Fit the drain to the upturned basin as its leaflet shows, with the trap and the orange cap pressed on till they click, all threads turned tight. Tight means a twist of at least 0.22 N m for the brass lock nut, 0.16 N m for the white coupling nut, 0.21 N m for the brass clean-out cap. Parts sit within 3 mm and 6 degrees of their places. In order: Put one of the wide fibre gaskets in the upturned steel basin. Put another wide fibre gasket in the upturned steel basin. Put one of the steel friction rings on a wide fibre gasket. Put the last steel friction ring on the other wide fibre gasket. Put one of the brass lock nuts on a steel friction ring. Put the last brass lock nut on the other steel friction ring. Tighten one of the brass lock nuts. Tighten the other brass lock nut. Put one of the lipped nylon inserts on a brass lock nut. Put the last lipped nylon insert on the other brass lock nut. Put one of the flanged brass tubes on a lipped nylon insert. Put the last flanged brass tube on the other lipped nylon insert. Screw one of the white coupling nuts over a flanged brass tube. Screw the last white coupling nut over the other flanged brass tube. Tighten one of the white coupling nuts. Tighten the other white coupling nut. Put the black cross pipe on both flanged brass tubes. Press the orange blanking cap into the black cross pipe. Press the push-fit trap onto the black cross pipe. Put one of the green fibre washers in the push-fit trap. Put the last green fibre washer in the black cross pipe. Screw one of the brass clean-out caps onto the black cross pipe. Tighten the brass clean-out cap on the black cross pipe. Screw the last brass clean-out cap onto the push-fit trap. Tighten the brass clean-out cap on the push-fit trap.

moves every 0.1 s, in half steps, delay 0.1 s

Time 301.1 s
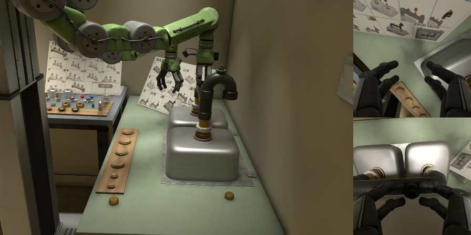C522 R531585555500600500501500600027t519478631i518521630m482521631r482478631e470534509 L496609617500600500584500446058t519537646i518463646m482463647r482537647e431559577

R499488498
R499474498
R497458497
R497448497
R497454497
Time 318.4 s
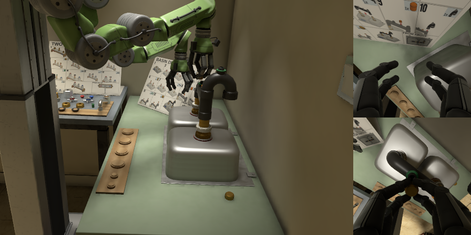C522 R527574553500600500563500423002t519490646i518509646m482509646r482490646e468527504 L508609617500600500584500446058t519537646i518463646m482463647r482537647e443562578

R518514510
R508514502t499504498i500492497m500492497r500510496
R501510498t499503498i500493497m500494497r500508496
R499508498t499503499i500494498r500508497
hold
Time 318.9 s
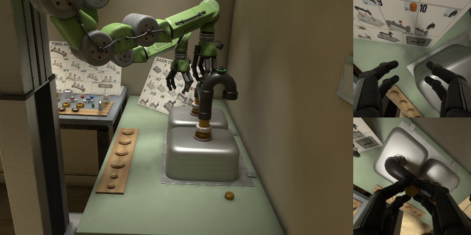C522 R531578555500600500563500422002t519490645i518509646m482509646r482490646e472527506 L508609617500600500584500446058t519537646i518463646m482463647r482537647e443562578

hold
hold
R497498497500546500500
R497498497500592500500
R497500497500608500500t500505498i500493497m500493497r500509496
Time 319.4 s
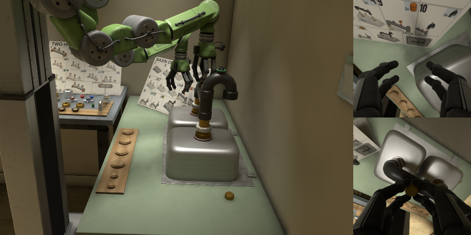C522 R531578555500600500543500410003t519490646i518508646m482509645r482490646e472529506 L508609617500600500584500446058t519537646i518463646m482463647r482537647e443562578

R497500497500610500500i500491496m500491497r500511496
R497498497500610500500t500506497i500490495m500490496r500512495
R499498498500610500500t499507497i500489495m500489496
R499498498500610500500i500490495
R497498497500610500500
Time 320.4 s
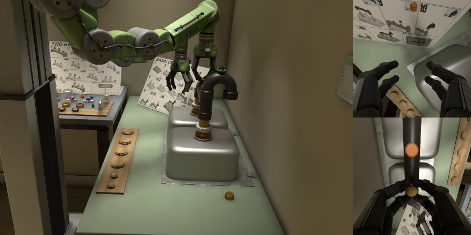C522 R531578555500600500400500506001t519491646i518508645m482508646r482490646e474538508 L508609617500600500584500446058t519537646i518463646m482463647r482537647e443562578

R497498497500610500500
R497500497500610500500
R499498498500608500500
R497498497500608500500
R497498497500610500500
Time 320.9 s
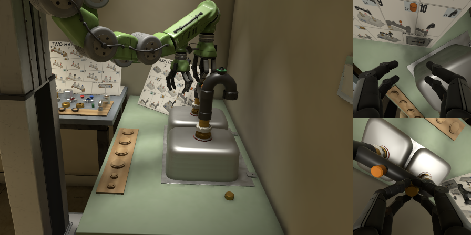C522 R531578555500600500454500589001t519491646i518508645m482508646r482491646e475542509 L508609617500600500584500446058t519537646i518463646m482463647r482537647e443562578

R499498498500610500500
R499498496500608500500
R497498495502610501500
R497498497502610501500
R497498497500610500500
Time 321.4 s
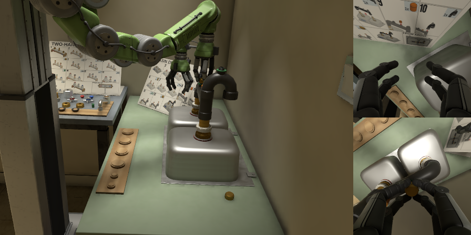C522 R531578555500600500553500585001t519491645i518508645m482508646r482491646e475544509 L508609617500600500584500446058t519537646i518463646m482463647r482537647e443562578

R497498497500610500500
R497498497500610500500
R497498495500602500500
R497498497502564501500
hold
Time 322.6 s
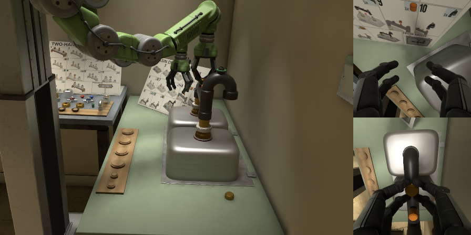C522 R531579555500600500600500500008t519487646i518511645m482511645r482488646e475544509 L508609617500600500584500446058t519537646i518463646m482463647r482537647e443562578

Ri500510501m500510501r500490501
R497498497500492500500t500498500i500504500m500504500r500496500
R497498497500452500500i500501500m500501500
R497498497501410498500
R499498498501390498500
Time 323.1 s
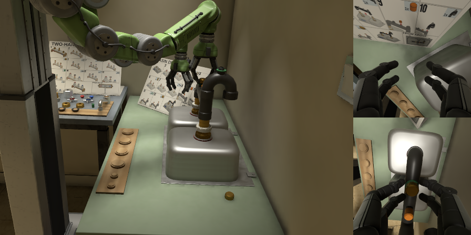C522 R531578555500600500597500525028t518478646i518522646m482522646r482478647e475543509 L508609617500600500584500446058t519537646i518463646m482463647r482537647e443562578

R497498497500386500500
R497498497500384500500
R497498497500384500500
R499498498500386500500
R499498498500386500500
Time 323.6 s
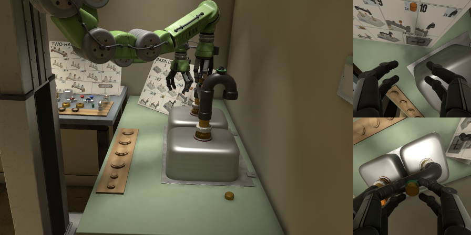C522 R531578555500600500523500597028t518478646i518522646m482522646r482478647e474540508 L508609617500600500584500446058t519537646i518463646m482463647r482537647e443562578

R497498497500386500500
R497498497501386498500
R499498498501384498500
R497498497500384500500
R497498497500386500500
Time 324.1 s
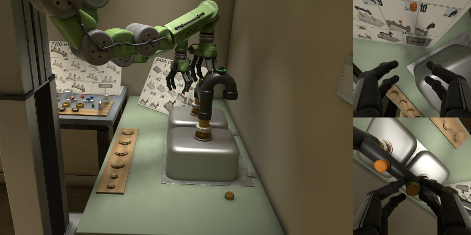C522 R531578555500600500424500565028t518478646i518522646m482522646r482478647e473535507 L508609617500600500584500446058t519537646i518463646m482463647r482537647e443562578

R499498498500386500500
R498498499500384500500
R496498499501384498500
R497498497501386498500
R497498497500386500500e500486500
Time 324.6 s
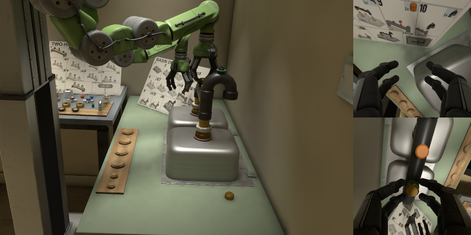C522 R531578555500600500407500463028t518478646i518522646m482522646r482478647e472530506 L508609617500600500584500446058t519537646i518463646m482463647r482537647e443562578

R499498498500386500500e504494501
R499498498500384500500e504502501
R499498498500384500500e502504501
R497498497500386500500
R497498497501386498500e500500500 Le502498501
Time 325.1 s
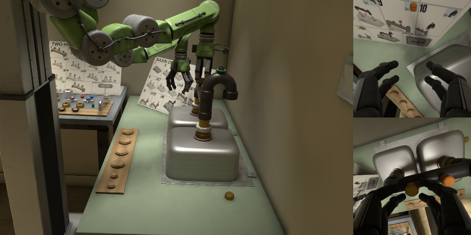C522 R531578555500600500490500401028t518478646i518522646m482522646r482478647e472528506 L508609617500600500584500446058t519537646i518463646m482463647r482537647e443562578

R497498497500392500500t500502500i500498500m500498500r500503500
R497498497500432500500t500504500i500496500m500496500r500505500
Rt500504500i500496500m500496500
R499500498t500504500i500496500m500496500r500505500
Rt500504500i500496500m500496500r500505500
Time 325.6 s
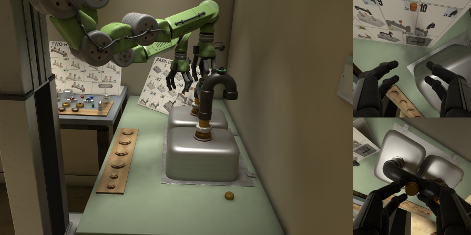C522 R531578555500600500550500413021t518482646i518519646m482519646r482482647e471527506 L508609617500600500584500446058t519537646i518463646m482463647r482537647e443562578

Rt500504500i500496500m500496500r500505500
Rt500504500i500496500m500496500r500505500
Rt500504500i500496500m500496500r500505500
R497498497500508500500t500504500i500496500m500496500r500505500
R499498498500548500500t500505500i500495500m500496500r500503500
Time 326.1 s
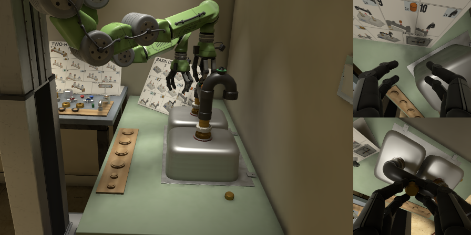C522 R531578555500600500549500413011t518487647i518514646m482514646r482488647e472527506 L508609617500600500584500446058t519537646i518463646m482463647r482537647e443562578

R499500498500592500500t500503500i500501500m500496500r500500499
R497500497500610500500t500500499i500501500m500495500
R497500497500614500500t500504498i500495498m500496498r500506498
R499500498500616500500t500508497i500489496m500492496r500512496
R499498498500616500500t500511496i500485494m500489494r500516494
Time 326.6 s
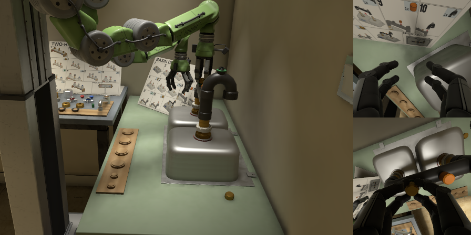C522 R531578555500600500463500407008t518488647i518512646m482510646r482490646e472531507 L508609617500600500584500446058t519537646i518463646m482463647r482537647e443562578

R497498497501616498500r500514494
R497498497501614498500m500489495
R497498497500614500500r500512495
R497498495500616500500
R499498496500616500500e503506503
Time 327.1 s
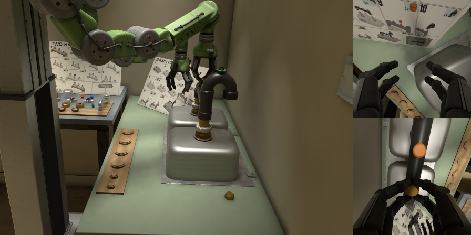C522 R531579555500600500401500490003t519490646i518510646m482509646r482492646e473537508 L508609617500600500584500446058t519537646i518463646m482463647r482537647e443562578

R499498498502616501500
R497498497502614501500e506502502
R497498497500614500500e504498501
R497498497500616500500e504498501
R497498497500616500500e504498501
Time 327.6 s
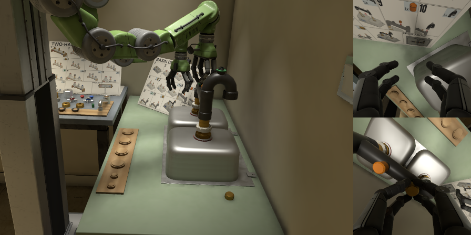C522 R531579555500600500445500584003t519491646i518510646m482510646r482492646e474539508 L508609617500600500584500446058t519537646i518463646m482463647r482537647e443562578

R497498497500616500500e504498501
R497498497500614500500e502500501
R497498497502614501500e504500501
R499498498502616501500e502498501
R499498498501616498500e502498501
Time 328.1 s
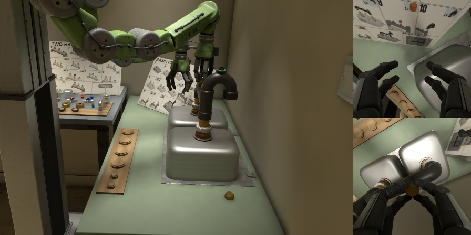C522 R531579555500600500549500587003t519491646i518510646m482509646r482492646e474539508 L508609617500600500584500446058t519537646i518463646m482463647r482537647e443562578

R497498497501616498500
R497498497500616500500
R499498498500608500500
R499498498500566500500
R497498497500522500500
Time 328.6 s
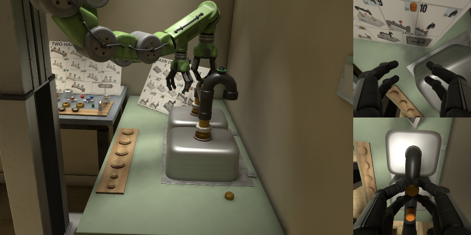C522 R531579555500600500600500504003t519491646i518510646m482509646r482492646e475542508 L508609617500600500584500446058t519537646i518463646m482463647r482537647e443562578

R497498497500504500500
hold
Rt499506497i501490496m501491496r501510496
Rt500502499i500496499m500497499r500504499
Rt500499500i500501500m500501500r500499500
Rt500499500i500501500m500501500
Rt500498500i500502500m500502500r500498500
Rt500498500i500502500m500502500r500498500
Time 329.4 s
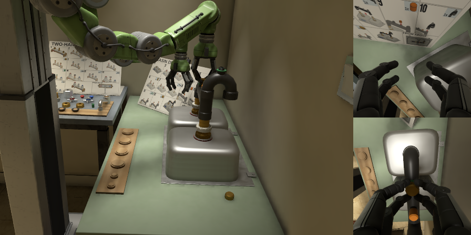C522 R531579555500600500600500500007t519489646i518512646m482511646r482491647e475542509 L508609617500600500584500446058t519537646i518463646m482463647r482537647e443562578

R497498497500494500500t500495500i500505500m500505500r500494500
R497498497500456500500t499489500i500512500m500512500r500486500
R497498497501412498500i500513500r500485499
R497498497500390500500t500494500i500509500m500506501r500491500
R497498497500386500500t500499500i500502500r500498500
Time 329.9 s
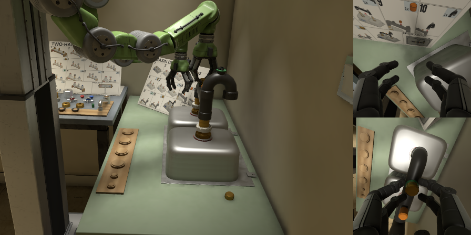C522 R531579555500600500590500543028t518478646i518523646m482522646r482478646e474541508 L508609617500600500584500446058t519537646i518463646m482463647r482537647e443562578

R499496498502386501500i500498500
R499498498500386500500
R499498498500384500500
R496498499500384500500
R497498497500386500500
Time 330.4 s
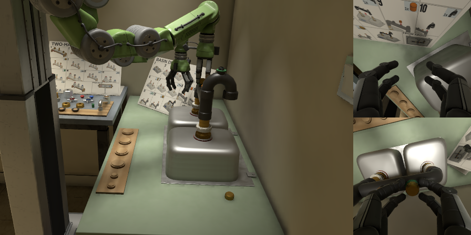C522 R531579555500600500503500600028t518478646i518522646m482522647r482478646e473537507 L508609617500600500584500446058t519537646i518463646m482463647r482537647e443562578

R497498497500386500500
R499498498500386500500
R499498498500384500500
R499498498501384498500
R496498499501386498500
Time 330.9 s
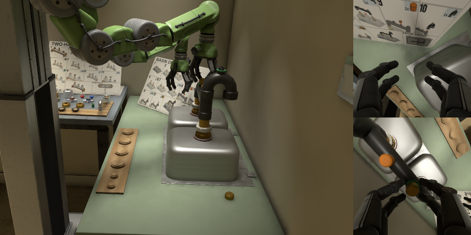C522 R531579555500600500413500549028t518478646i518522646m482522647r482478646e472531507 L508609617500600500584500446058t519537646i518463646m482463647r482537647e443562578

R496498499500386500500
R497498497500384500500e502490501
R499498498500384500500e502500501
R499500498500386500500
R497498497500386500500e500498500
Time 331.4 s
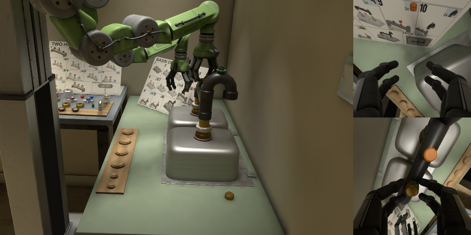C522 R531579555500600500416500446028t518478646i518522646m482522647r482478646e472528506 L508609617500600500584500446058t519537646i518463646m482463647r482537647e443562578

R497498497501386498500e500502500
R497498497500384500500e500502500
R499496498500384500500e501500502
R499498498500386500500e502502501
R499498498500390500500t500502500i500499500m500497499r500502500e500500500
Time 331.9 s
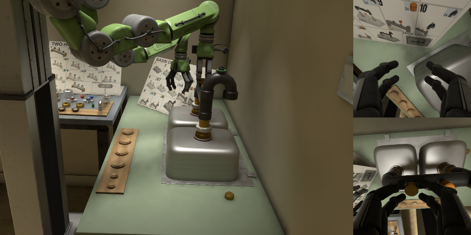C522 R531579555500600500509500400028t518478646i518522646m482522647r482478646e472528506 L508609617500600500584500446058t519537646i518463646m482463647r482537647e443562578

R497498497500428500500t500505500i500496500m500494499r500504500
R496498499502474501500m500494500r500504500
Rt500505500i500496500r500504500
Rt500505500i500496500m500496500r500504500
Rt500505500i500496500m500495500r500504500
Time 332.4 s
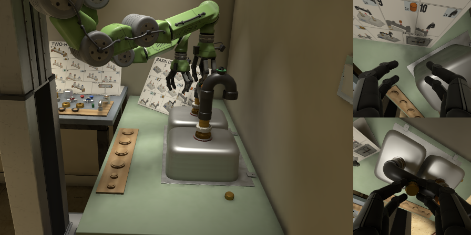C522 R531579555500600500550500413018t518484646i518518646m482516647r482482646e472528506 L508609617500600500584500446058t519537646i518463646m482463647r482537647e443562578

Rt500505500i500496500m500495500r500504500
Rt500505500i500496500m500495500r500504500
R499498498500506500500t500499500i500496500m500495500r500504500
R499498498500544500500t500499500i500496500m500499500r500504500
R497500497500588500500i500501500r500505500
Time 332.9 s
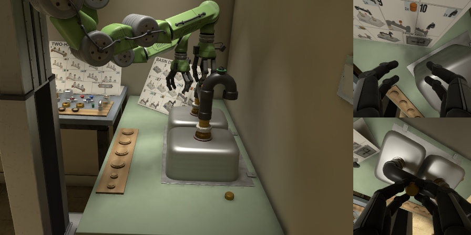C522 R531579555500600500544500410010t519487647i518513646m482511647r482487647e472528506 L508609617500600500584500446058t519537646i518463646m482463647r482537647e443562578

R497500497500610500500t500503499i500499499m500496498r500501499
R499500498500614500500t500507497i500494497m500490496r500506497
R499500498500614500500t500511496i500487495m500486494r500508496
R497498497500616500500t500511496i500486495m500487495r500510496
R497498497500616500500i500488496m500488495r500510496
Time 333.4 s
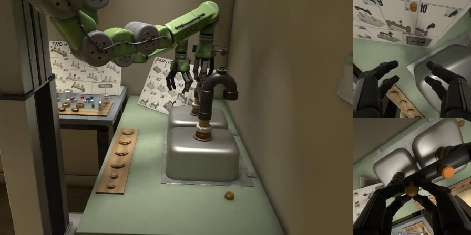C522 R531579555500600500446500416005t519489646i518510645m482507645r482491645e473534507 L508609617500600500584500446058t519537646i518463646m482463647r482537647e443562578

R499498498500614500500
R499498498500614500500
R497498497500616500500
R497498495500616500500e505504504
R497498495500614500500
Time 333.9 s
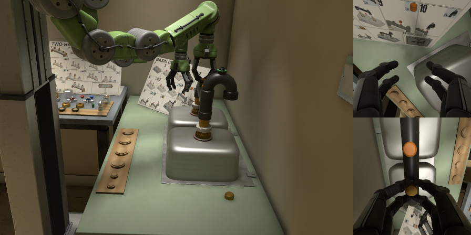C522 R531579555500600500400500510004t519490646i518510646m482506645r482491645e474539508 L508609617500600500584500446058t519537646i518463646m482463647r482537647e443562578

R497498495500614500500e506500502
R497500495500616500500e504500501
R497500495500616500500e504500501
R497500495500616500500e504498501
R497498495502616501500e504498499
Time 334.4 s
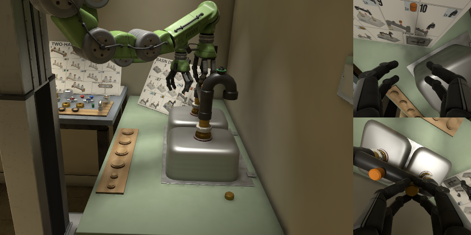C522 R531579555500600500462501593003t519490646i518510646m482506646r482491645e474540508 L508609617500600500584500446058t519537646i518463646m482463647r482537647e443562578

R497498495502616501500e502500501
R497498497500614500500e502498501
R497498497500614500500e503498503
R497498497500616500500e502498501
R497498497500616500500
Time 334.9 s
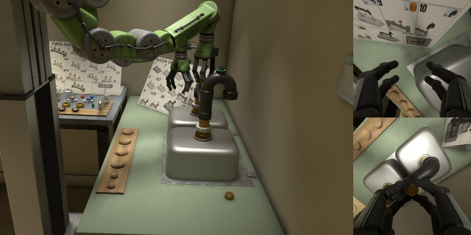C522 R531579555500600500565500576003t519490646i518510646m482506646r482491645e474540508 L508609617500600500584500446058t519537646i518463646m482463647r482537647e443562578

R497498497500614500500
R497498497501610498500
R497498497501572498500
R497498497500526500500
Rt499505498i500493497m500493497r500506498
